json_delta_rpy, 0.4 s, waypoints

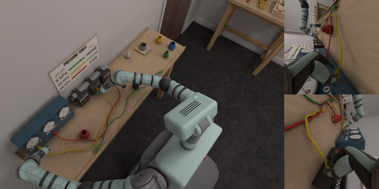R 657 -42 57, 55 1 -84, -2 100 0, 11, tips 13 23 104, 13 57 105, 5 37 60. L 609 446 58, 59 3 -81, -4 100 0, 12, tips 12 -22 104, 13 -56 105, 5 -36 61. Base. Camera 79 367 1214, 27 -43 -86, -76 -65 9

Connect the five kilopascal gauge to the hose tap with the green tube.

{"right": {"position": {"x": -86.5, "y": -7.7, "z": 95.2}, "rotation": {"roll": 0.7, "pitch": -21.6, "yaw": -0.2}, "thumb": {"thumb_x": 0.3, "thumb_y": -0.2, "thumb_z": 0.1}, "index": {"index_x": 0.2, "index_y": 0.1, "index_z": 0.3}, "middle": {"middle_x": 0.0, "middle_y": -0.3, "middle_z": 2.8}}, "left": {"position": {"x": -84.7, "y": -8.3, "z": 94.1}, "rotation": {"roll": 0.6, "pitch": -18.9, "yaw": -0.2}, "grip": 0.15, "thumb": {"thumb_x": 0.5, "thumb_y": -0.5, "thumb_z": 0.1}, "index": {"index_x": 0.0, "index_y": 1.0, "index_z": 0.0}, "middle": {"middle_x": 0.0, "middle_y": -0.1, "middle_z": 1.4}}, "base": {"forward": 0.1, "left": 0.0, "turn_left": 0.0}}
